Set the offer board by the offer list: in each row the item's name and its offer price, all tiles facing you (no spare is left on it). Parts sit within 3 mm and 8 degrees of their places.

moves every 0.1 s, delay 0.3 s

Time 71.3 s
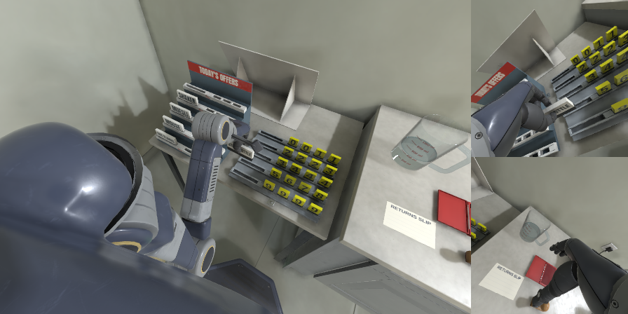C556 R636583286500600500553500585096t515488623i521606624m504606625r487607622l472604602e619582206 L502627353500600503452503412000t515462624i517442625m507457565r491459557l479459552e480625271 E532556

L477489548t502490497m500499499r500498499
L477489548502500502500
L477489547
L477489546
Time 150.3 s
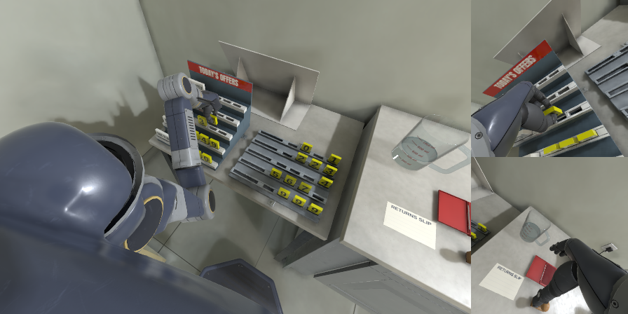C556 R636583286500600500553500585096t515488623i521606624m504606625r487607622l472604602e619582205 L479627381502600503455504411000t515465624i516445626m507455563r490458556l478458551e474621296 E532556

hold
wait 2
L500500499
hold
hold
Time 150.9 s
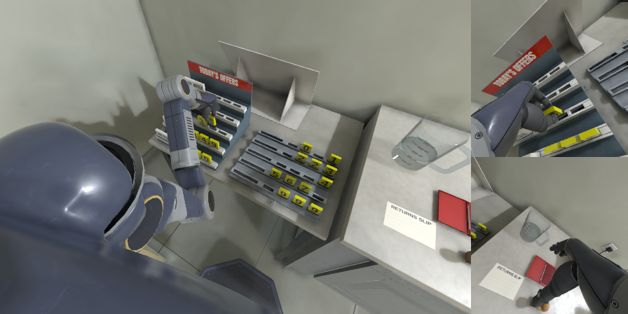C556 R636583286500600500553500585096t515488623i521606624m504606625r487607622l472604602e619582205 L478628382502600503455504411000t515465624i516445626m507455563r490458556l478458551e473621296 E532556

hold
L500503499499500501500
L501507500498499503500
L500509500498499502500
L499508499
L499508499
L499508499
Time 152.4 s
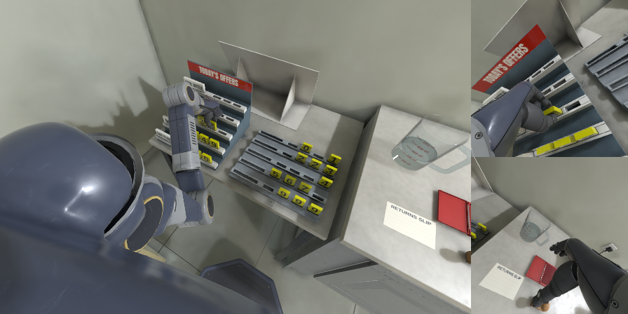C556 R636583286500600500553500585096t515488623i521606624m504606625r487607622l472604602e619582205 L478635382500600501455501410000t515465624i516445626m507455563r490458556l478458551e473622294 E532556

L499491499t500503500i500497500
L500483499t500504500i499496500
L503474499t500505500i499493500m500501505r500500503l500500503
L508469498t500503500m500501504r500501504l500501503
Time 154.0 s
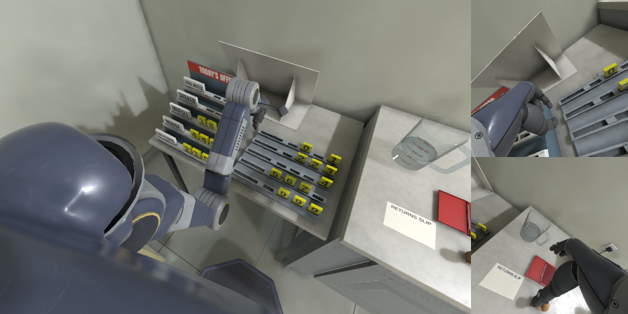C556 R636583286500600500553500585096t515488623i521606624m504606625r487607622l472604602e619582205 L527627372500600502455501411011t515472624i515435626m506456574r490460566l478460559e484620292 E532556

L549508490e519492499
L548509490e520491499
L547512490501500499500
L545515491
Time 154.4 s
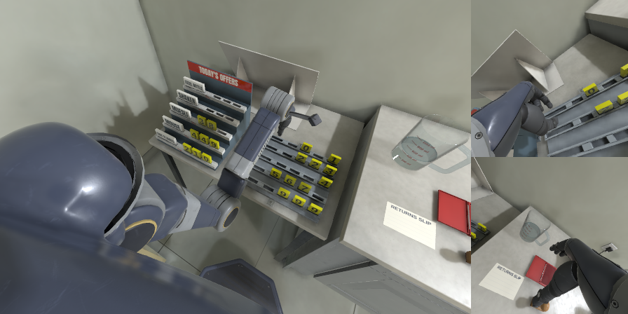C556 R636583286500600500553500585096t515488623i521606624m504606625r487607622l472604602e619582205 L548631368500600502455502411011t515472624i515435626m507456574r490460566l479461560e491617292 E532556

L534521493
L521526495
L509526497
L502523499
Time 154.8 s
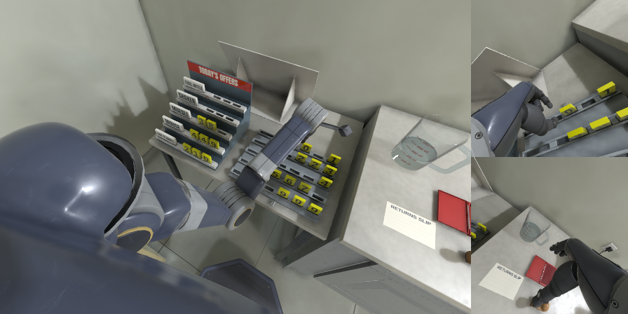C556 R636583286500600500553500585096t515488623i521606624m504606625r487607622l472604602e619582205 L567638365501600503455503411011t515472624i515435626m506456574r490460566l479461560e498614292 E532556

L499517500
L498511500500500499500
hold
hold
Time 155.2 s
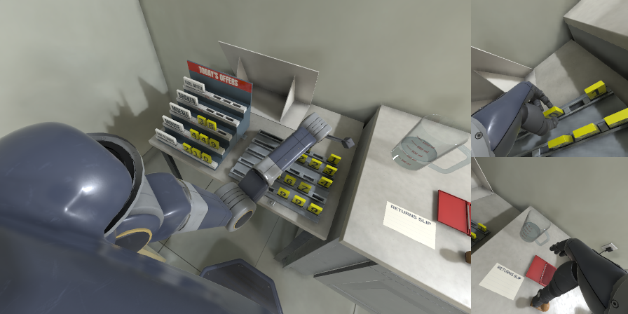C556 R636583286500600500553500585096t515488623i521606624m504606625r487607622l472604602e619582205 L570648364501600503455503411011t515472624i515435626m506456574r490460566l479461560e497614291 E532556

hold
hold
hold
L498500500
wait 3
Lt500495500i500507500
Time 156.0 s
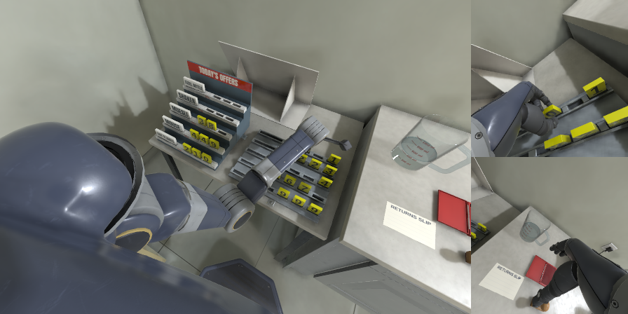C556 R636583286500600500553500585096t515488623i521606624m504606625r487607622l472604602e619582205 L570650364502600503455503411011t515472624i515435626m506456574r490460566l479461560e497615291 E532556

hold
Lt500495500i501508499
Lt500496500i501508499
Lt500496500
Lt500498499i500502499
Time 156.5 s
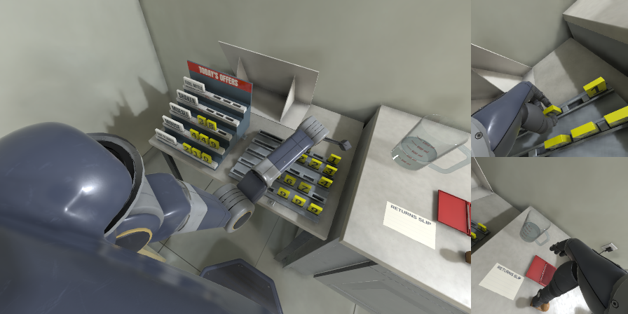C556 R636583286500600500553500585096t515488623i521606624m504606625r487607622l472604602e619582205 L570650364502600503455503411003t515467624i516442626m506456574r490460566l479461560e497615291 E532556

Lt501493497i501506497m500500499r500500499l500500498
Lt502489496i502510496m500500497r500500497l500500497
L498494499i502511496l501500497
L498486499t501490497m500500497r500500497l501499497
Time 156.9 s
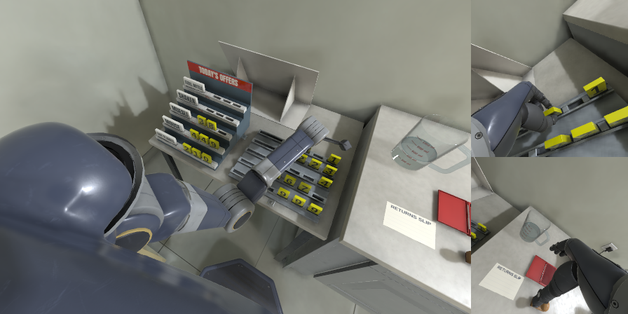C556 R636583286500600500553500585096t515488623i521606624m504606625r487607622l472604602e619582205 L570650364502600503455503411001t515466624i516444625m506456574r490460565l479461559e497615291 E532556

L495478500m500500497r500500497
L488474500m500500497l500500498
L476476501m500500497r500500497l500500498
L461482502
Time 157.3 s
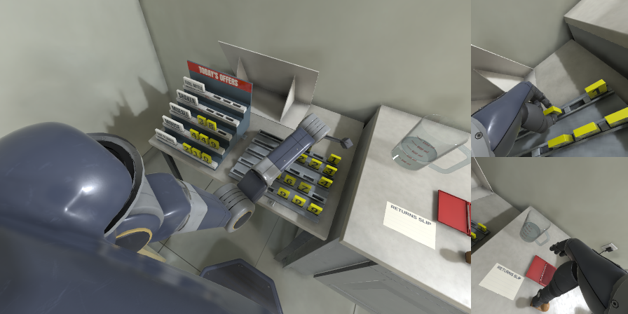C556 R636583286500600500553500585096t515488623i521606624m504606625r487607622l472604602e619582205 L569645364502600503455503411000t515465624i516445625m507456570r491460561l479460556e497614291 E532556

L451486502m500500497r499499497l500499498
L448489502
L448491502m500500497l500499498
L448492502
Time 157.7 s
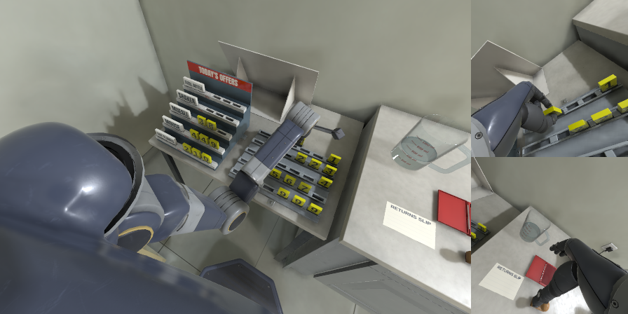C556 R636583286500600500553500585096t515488623i521606624m504606625r487607622l472604602e619582205 L555636365502600503455504411000t515465624i516445625m507456566r490460558l479460553e491618290 E532556

L448491502m500499498r500499499l500499499
L448491503
L449491504
L449491506r500498499
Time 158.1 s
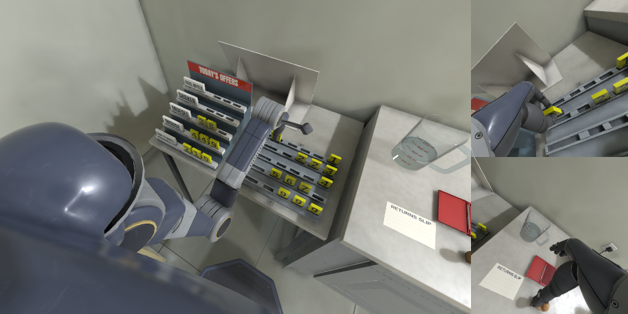C556 R636583286500600500553500585096t515488623i521606624m504606625r487607622l472604602e619582205 L532633366502600503455504411000t515465624i516445625m507455563r490459557l478459551e482622286 E532556

L449492508
L450491510
L453492512500500500500
L459494512
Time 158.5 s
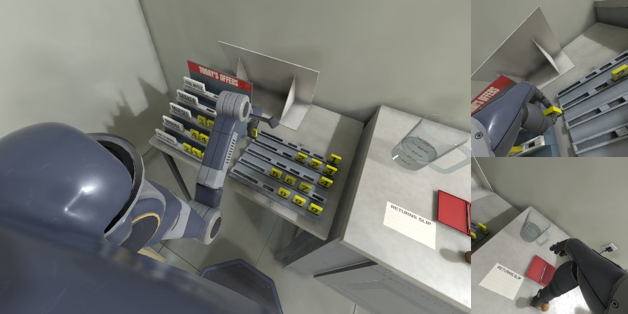C556 R636583286500600500553500585096t515488623i521606624m504606625r487607622l472604602e619582205 L511629369502600503455504411000t515465624i516445625m507455563r490457556l478458551e477624286 E532556

L466497510
L474500508
L482503506
L489505503
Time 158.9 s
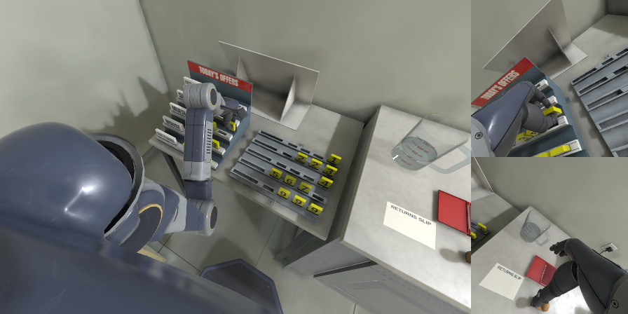C556 R636583286500600500553500585096t515488623i521606624m504606625r487607622l472604602e619582205 L493626374502600503455504411000t515465624i516445625m507455563r490457556l478458551e475623290 E532556

L494505501
hold
hold
hold
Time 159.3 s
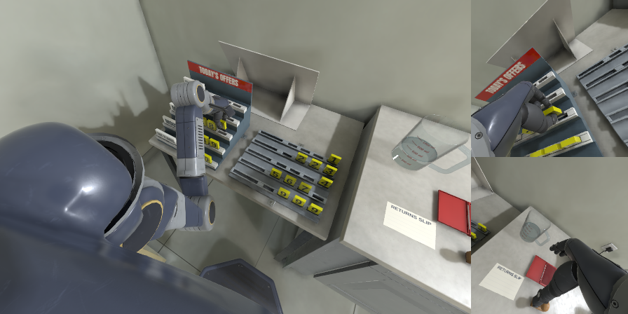C556 R636583286500600500553500585096t515488623i521606624m504606625r487607622l472604602e619582205 L488628376502600503455504411000t515465624i516445625m507455563r490457556l478458551e474623290 E532556

hold
L500500499
hold
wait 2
L501505500498499502500
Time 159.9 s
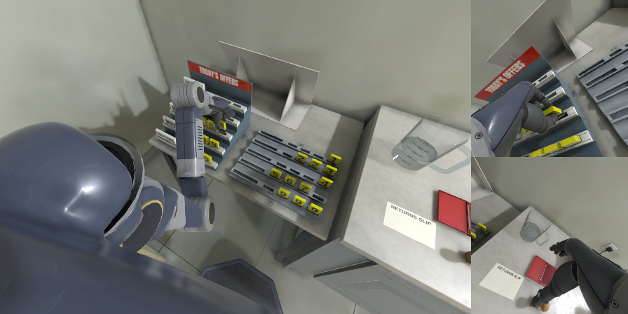C556 R636583286500600500553500585096t515488623i521606624m504606625r487607622l472604602e619582205 L488629376502600503455504411000t515465624i516445625m507455563r490457556l478458551e474623290 E532556

L501509501496498504500
L501509501
L500508500499500501500
L499508499
L499508499
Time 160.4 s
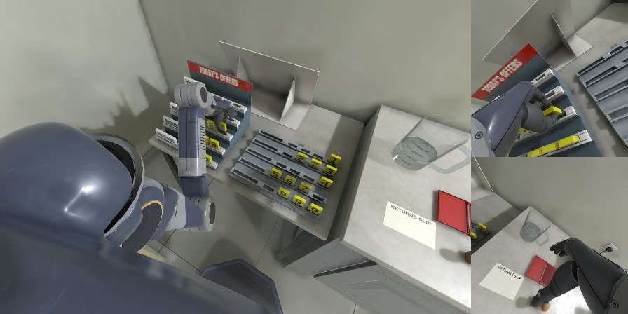C556 R636583286500600500553500585096t515488623i521606624m504606625r487607622l472604602e619582205 L488631376498600499456499410000t515465624i516445625m507455563r490457556l478458551e474623291 E532556

L499507499
L499505499
hold
hold
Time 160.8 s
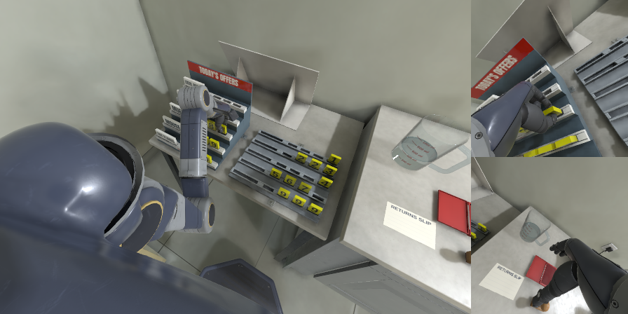C556 R636583286500600500553500585096t515488623i521606624m504606625r487607622l472604602e619582205 L488635376498600499456498410000t515465624i516445625m507455563r490457556l478458551e474624289 E532556

Lt502492498i501508497
L499499500t500497499i500503499
Lt500501500i500499500
L499497500t500502500i500498500
L499490499t500503500i500497500
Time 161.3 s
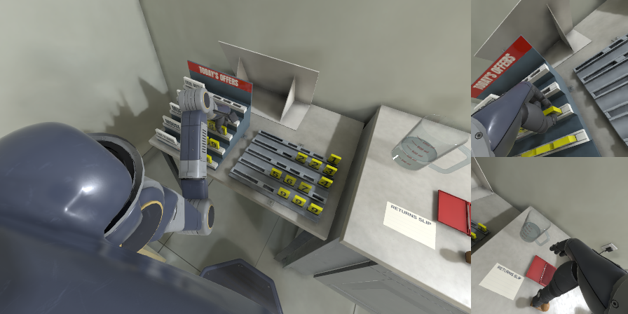C556 R636583286500600500553500585096t515488623i521606624m504606625r487607622l472604602e619582205 L488636376498600499456498410000t515465624i516445625m507455563r490457556l478458551e473624289 E532556

L500482499t500504500i499496500
L504473498t500504500i499494500m500502503r500502504l501502502
L511468496t500502500i499495500m500501503r500501504l501503503
L527476491500500499500m500501507r500502507l500502505
